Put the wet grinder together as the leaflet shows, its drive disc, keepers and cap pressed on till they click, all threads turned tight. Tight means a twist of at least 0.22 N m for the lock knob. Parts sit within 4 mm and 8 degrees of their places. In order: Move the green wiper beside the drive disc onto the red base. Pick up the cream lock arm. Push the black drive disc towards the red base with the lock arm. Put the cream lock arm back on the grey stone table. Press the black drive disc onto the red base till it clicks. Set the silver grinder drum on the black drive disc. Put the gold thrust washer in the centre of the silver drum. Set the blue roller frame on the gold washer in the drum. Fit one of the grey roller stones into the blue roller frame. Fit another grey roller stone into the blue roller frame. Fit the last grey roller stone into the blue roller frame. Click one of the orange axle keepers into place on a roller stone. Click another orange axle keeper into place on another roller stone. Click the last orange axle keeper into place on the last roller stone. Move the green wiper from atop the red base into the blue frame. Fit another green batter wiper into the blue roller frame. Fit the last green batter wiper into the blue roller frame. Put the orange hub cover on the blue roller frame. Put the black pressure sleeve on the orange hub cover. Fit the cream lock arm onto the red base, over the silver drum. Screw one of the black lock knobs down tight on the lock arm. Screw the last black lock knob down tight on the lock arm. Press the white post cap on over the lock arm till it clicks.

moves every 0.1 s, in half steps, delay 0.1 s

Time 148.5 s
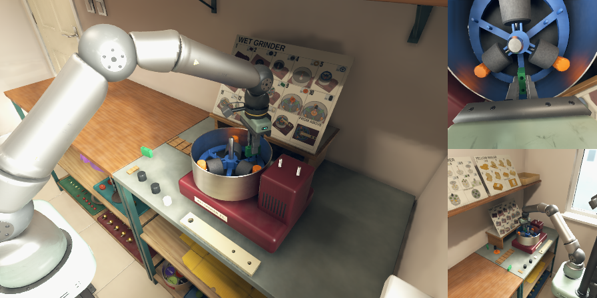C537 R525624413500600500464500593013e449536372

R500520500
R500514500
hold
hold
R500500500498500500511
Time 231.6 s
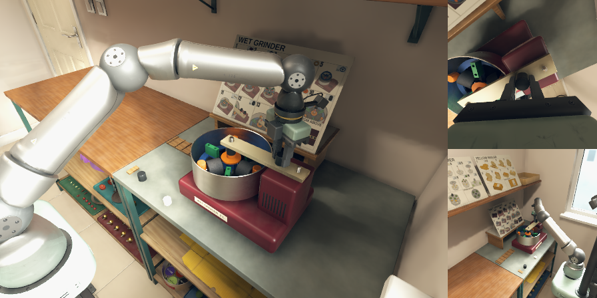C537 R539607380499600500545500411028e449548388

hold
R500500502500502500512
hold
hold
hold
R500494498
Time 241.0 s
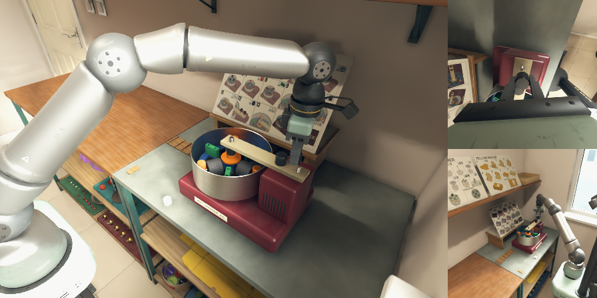C537 R546600374500600500459500409029e456538364

R517514493
R508510497
R502512500e501506510
R500516500e501504510
R500518500
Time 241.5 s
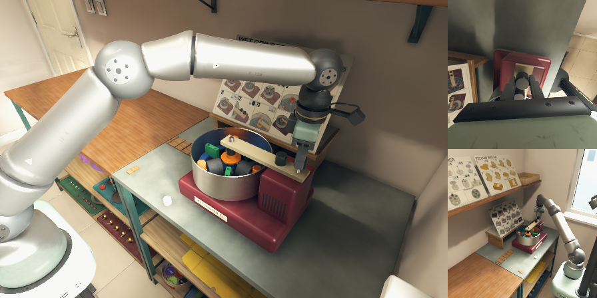C537 R549603372500600501459501409029e459541364

R500514500500508500500
R500508502500548500500
R500506502500592500500
R500506502500610500500
R500506502500614500500e498512524
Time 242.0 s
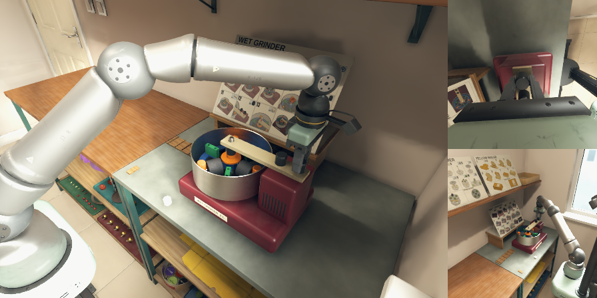C537 R549605372500600500429501429029e459542366

R500506502500616500500
R500506502500614500500
R500506502500614500500
R500506502500614500500e500514524
R500506502500614500500
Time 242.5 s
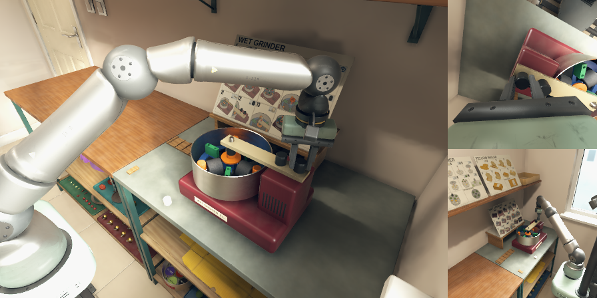C537 R549605372501600500402501519029e458544371

R500506502500616500500
R500506500500616500500e500518520
R500506500500614500500
R500506500500614500500
R500506500500614500500
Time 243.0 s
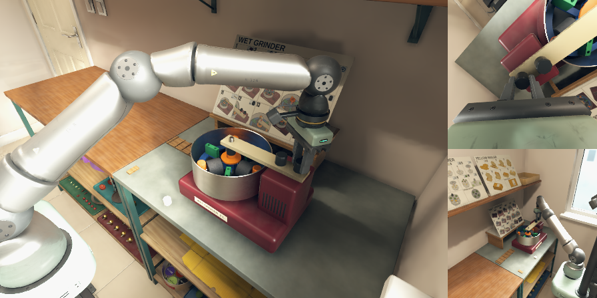C537 R549605372500600499482501598029e459549376

R500506500500614500500e499518518
R500506500500616500500
R500506500500616500500
R500506500500614500500e499518516
R498506500500614500500
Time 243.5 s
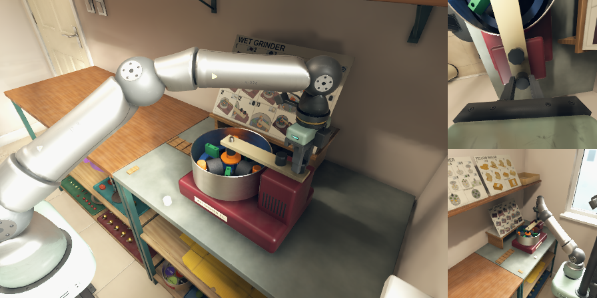C537 R549606372500600500579500561029e459552379

R498506500500616500500
R498506500500616500500e501518516
R498506500500614500500
R498506502500614500500
R498506502500616500500e499518514
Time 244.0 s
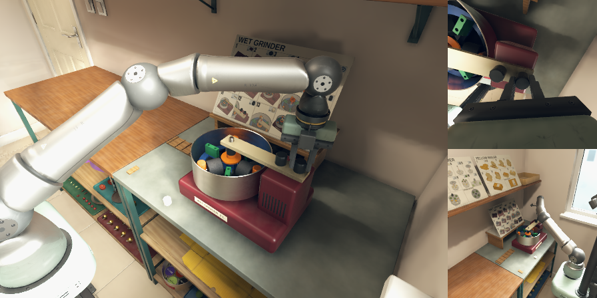C537 R549606372500600500591500458029e460557383

R498506502500616500500
R498506502500606500500
R498506502500566500500
R498506500500524500500
hold
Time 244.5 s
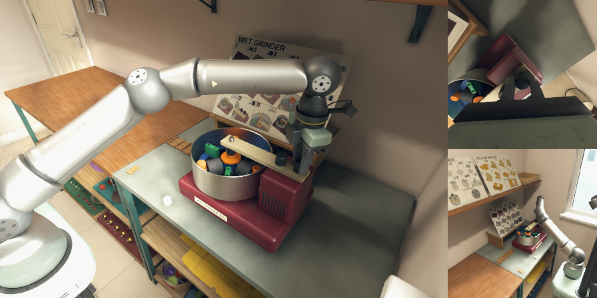C537 R549606372500600501521500402029e460560385

hold
R500500500
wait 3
R500500500500500500510
R500500500500500500509
hold
hold
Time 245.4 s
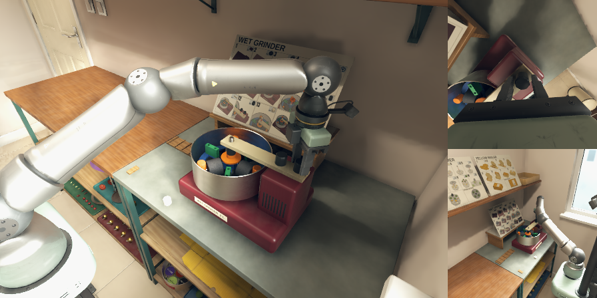C537 R549606372500600501519501402038e460559385

R500502500500482500500
R500504500500436500500
R500504500500400500500
R500502500500388500500e498490494
R500500500500384500500
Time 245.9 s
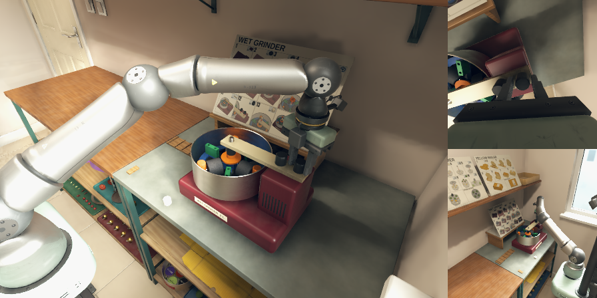C537 R549606372500600501567501426038e460558383

R500500500500382500500
R500500500500384500500e497486490
R500500500500386500500
R502500500500384500500
R502498498500384500500e495488488
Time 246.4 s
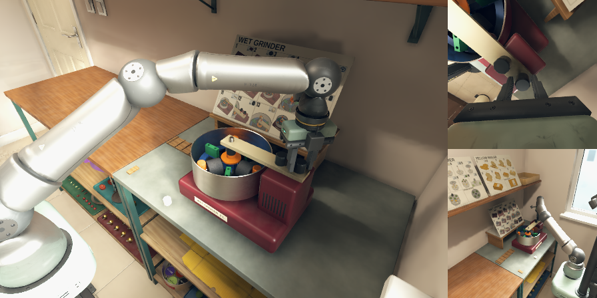C537 R549606372500600500596500528038e459554381

R500500502500384500500
R500500504500386500500
R500500500500384500500e497486488
R500500500500384500500
R500500500500384500500
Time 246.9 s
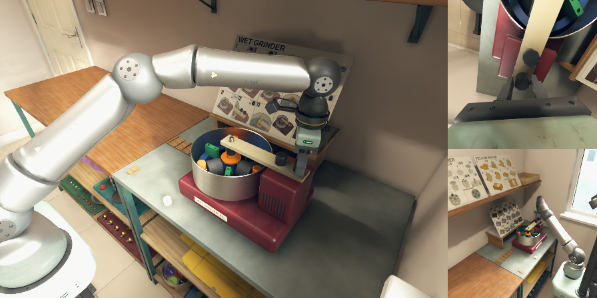C537 R549606372500600500517500598038e459550377

R500500500500384500500
R500500500500384500500e497490488
R500500502500384500500
R498500502500384500500
R500498498500386498500
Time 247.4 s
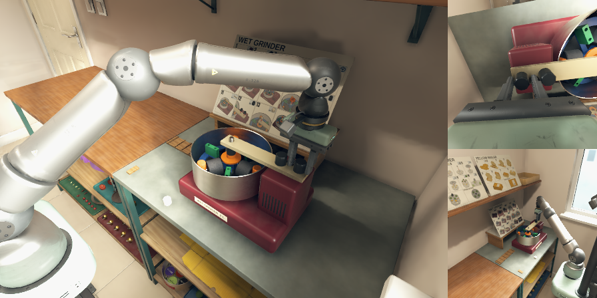C537 R549606372500600500419500559038e459546373

R500500500500386500500
R498500500500384500500e501492484
R500500500500400500500
R500500500500440500500
R500500500500476500462
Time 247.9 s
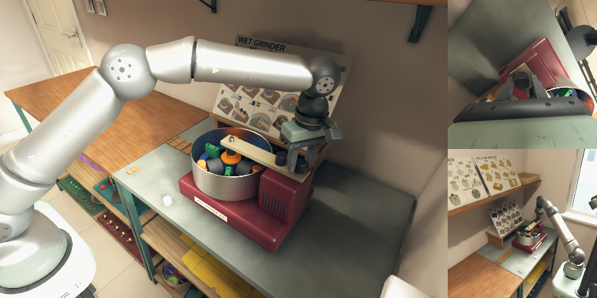C537 R549606372500600500407500464038e459543368

hold
R500500500500498500500
hold
R500500500500518500500
R500500502500564500500
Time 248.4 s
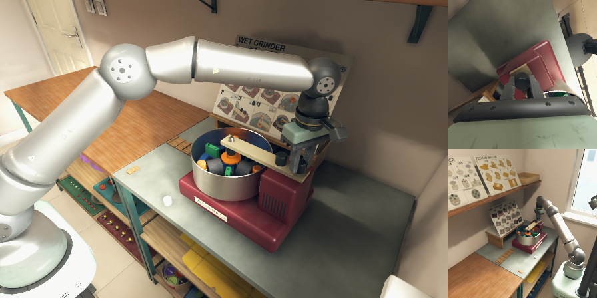C537 R549606372500600500409500459029e459543367

R500500502500602500500
R500500502500614500500e498510524
R500500500500616500500
R500500500500616500500
R500500500500616500500
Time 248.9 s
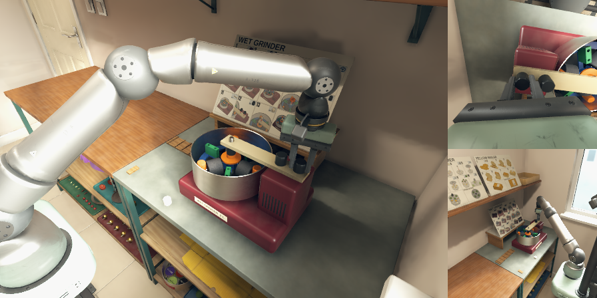C537 R549606372500600500415500553029e458545371

R500500500500616500500e500518522
R500500500500616500500
R500500500500616500500
R500500500500616500500
R498500500500616500500e501518518
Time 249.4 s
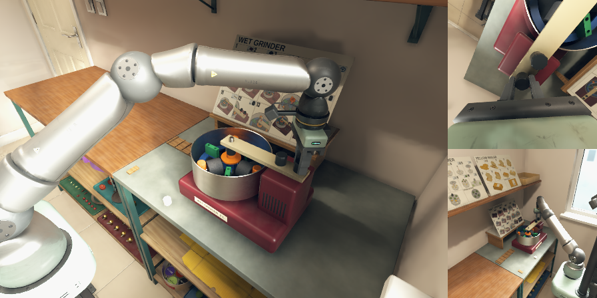C537 R549606372500600500511500599029e459549376

R498500500500614500500
R498500500500614500500
R498500500500616500500
R498500502500616500500e503518516
R498500502500616500500
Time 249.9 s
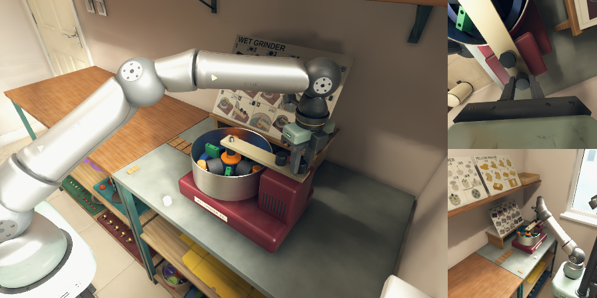C537 R549607372500600500594500535029e459553380

R498500502500616500500
R498500502500616500500
R498500502500616500500e503518512
R500500502500616500500
R500500502500616500500
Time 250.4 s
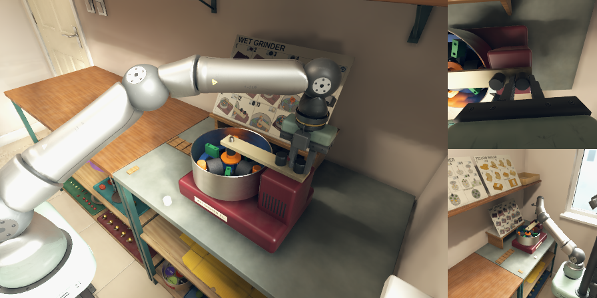C537 R549607372500600500572500431029e460557383

R500500502500598500500e501516510
R500500502500560500500
R500500502500526500510
R500500502500508500509
hold
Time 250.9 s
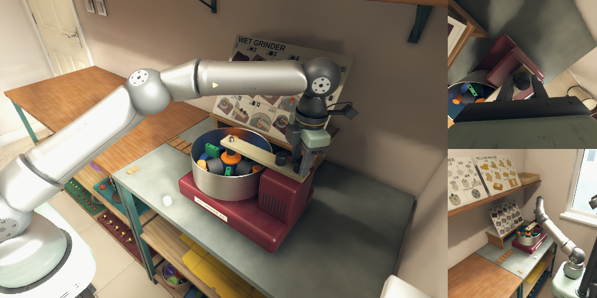C537 R549607372500600500519500402039e460560385

hold
R500500498500482500500
R500500498500440500500
R500500498500406500500
R500500498502394500500e497488492
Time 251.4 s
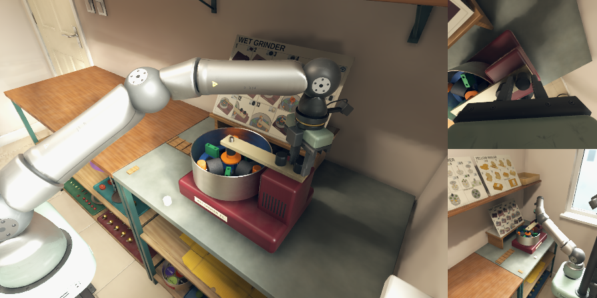C537 R549607372499600500547500412038e460559384

R502500500502392500500
R502500500500392500500
R500498500500394500500
R500500500500394500500e497488492
R500500500500392500500
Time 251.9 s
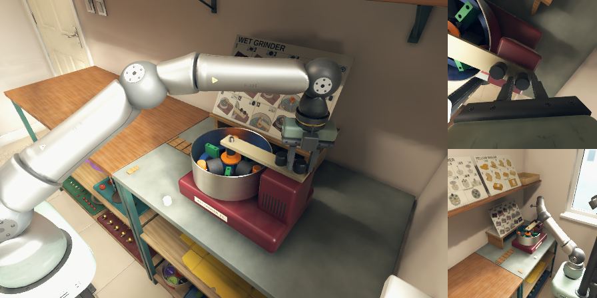C537 R549607372499600500600501495038e460555381

R502500500500392500500
R502498500500394500500e497488488
R500500502500394500500
R500500502500392500500
R500500500500392500500e497488490
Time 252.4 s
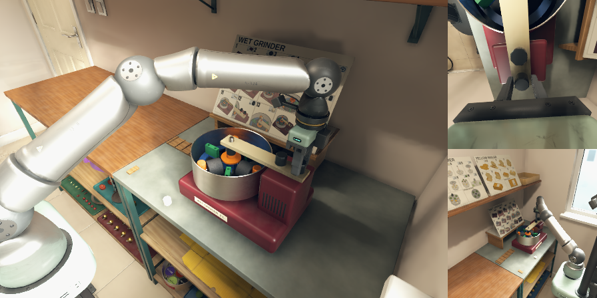C537 R549607372500600500555500583038e459551379

R500500500500394500500
R500500502500394500500
R500500500500392500500e499488486
R500500500500392500500
R500500500500394500500
